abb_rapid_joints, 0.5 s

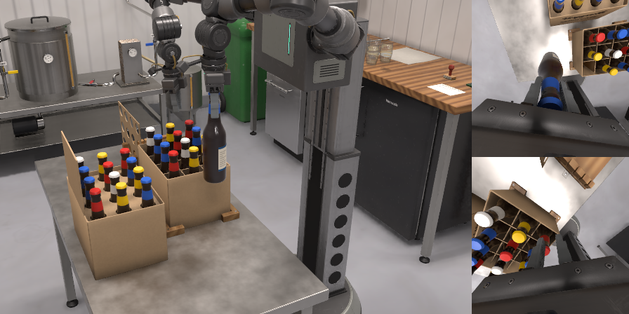R joints 104 31 -121 123 -62 3 36, 416 -217 310, -9 4 -100, -61 -79 3, 22. L joints 124 35 -115 120 -72 21 -27, 463 246 466, 0 0 -100, -33 -94 0, 33. Torso joints 896. Base. Camera 980 1502 988, -38 -81 -44, -91 42 0
T_ROB_R: MoveAbsJ [104.3,31.4,-121.2,122.9,-61.7,3.1,35.7], vmax, fine, tool0;
T_ROB_R: g_MoveTo 22.1;
T_ROB_L: MoveAbsJ [123.8,34.6,-115.4,119.5,-72.3,21.4,-27.2], vmax, fine, tool0;
T_ROB_L: g_MoveTo 33.1;
Set_torso [896.1];
Set_base [0.0,0.0,0.0];

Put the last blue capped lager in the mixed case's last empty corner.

T_ROB_R: MoveAbsJ [104.7,47.4,-123.9,108.1,-59.5,15.9,25.6], vmax, fine, tool0;
T_ROB_L: MoveAbsJ [129.1,20.9,-109.7,123.3,-65.5,27.9,-11.4], vmax, fine, tool0;
T_ROB_L: g_MoveTo 23.2;
